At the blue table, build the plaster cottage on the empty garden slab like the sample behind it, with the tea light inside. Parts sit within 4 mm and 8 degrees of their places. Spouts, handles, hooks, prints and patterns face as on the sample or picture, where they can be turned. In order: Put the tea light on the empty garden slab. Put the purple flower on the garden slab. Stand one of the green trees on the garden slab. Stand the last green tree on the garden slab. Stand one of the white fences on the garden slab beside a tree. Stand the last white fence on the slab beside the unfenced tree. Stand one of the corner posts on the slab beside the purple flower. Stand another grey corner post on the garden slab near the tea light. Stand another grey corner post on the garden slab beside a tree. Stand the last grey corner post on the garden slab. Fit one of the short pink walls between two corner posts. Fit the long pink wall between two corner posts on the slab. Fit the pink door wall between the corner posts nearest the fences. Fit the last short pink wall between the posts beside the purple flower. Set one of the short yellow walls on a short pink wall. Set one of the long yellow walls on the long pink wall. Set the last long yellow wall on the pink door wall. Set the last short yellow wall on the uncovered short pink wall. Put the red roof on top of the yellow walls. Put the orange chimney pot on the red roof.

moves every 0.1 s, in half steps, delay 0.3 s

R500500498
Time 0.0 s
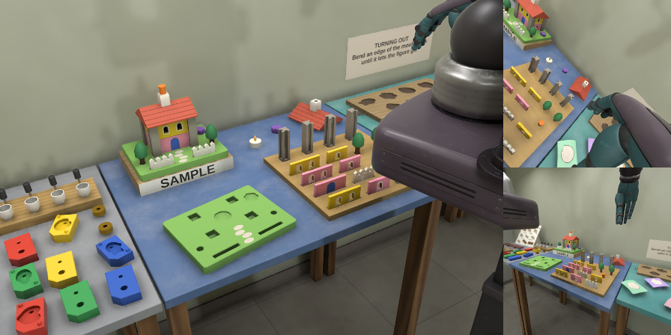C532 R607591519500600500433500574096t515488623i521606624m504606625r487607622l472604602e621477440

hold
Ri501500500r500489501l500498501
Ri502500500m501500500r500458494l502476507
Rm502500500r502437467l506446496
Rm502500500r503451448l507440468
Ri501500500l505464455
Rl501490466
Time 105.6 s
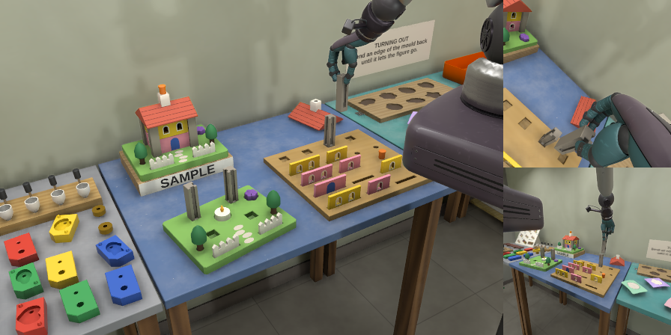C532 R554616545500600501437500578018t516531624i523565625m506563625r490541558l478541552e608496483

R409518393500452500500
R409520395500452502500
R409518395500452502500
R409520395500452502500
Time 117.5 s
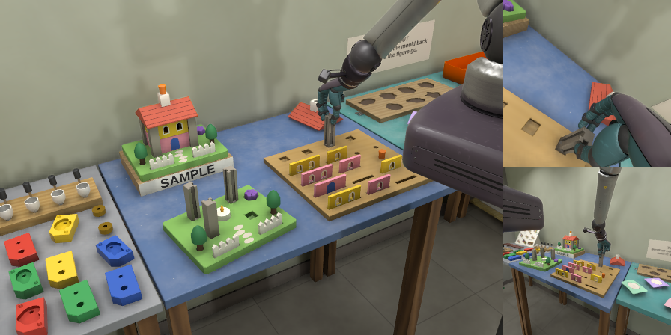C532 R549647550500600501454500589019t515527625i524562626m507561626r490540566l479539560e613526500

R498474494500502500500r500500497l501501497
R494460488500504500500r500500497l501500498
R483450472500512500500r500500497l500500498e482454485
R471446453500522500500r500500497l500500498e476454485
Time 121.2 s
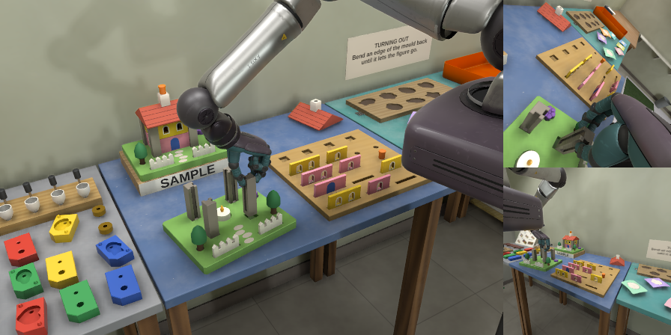C532 R492641466500600500581500559018t515529624i524563625m506562625r490541557l478542552e536539479

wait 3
R504498500
hold
hold
R504500502500494500500
R506502504500488500500
R506504504500488500500
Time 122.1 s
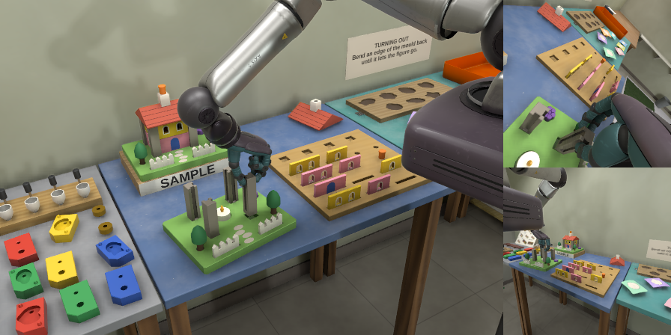C532 R493641467500600500581500559018t515529624i524563625m506562625r490541557l478542552e536539479

R506506504
R504506502
R502506500
R502506500
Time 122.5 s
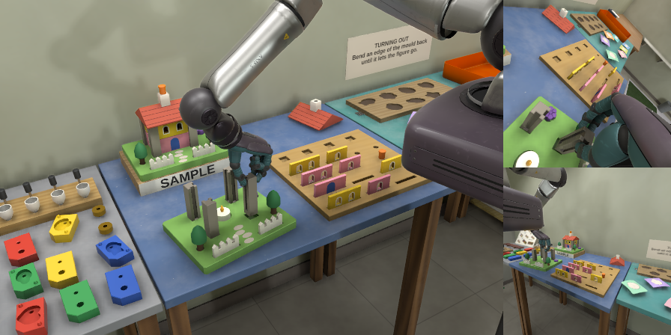C532 R493641467500600500578500563018t515529624i524563625m506562625r490541557l478542552e536538479

R502506500t501507498i499495499r500501500
R502508500
R502508500
R502510500
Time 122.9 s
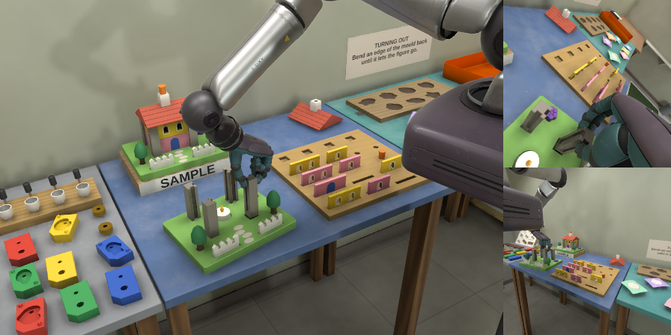C532 R493643467501600500577500564018t515529624i524563625m506562625r490541557l478542552e536539479

R504510500
R504512500
R504512500
hold
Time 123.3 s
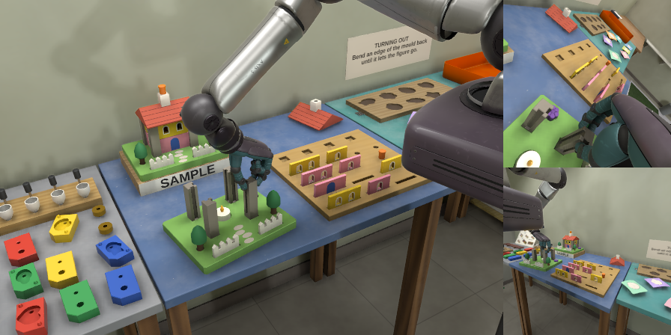C532 R493644467500600500577500563018t515529624i523562626m506562625r490542557l478542552e536540479

hold
hold
R504500500t501505499i499497499m500498500
Rt500502500i500499500m500499500
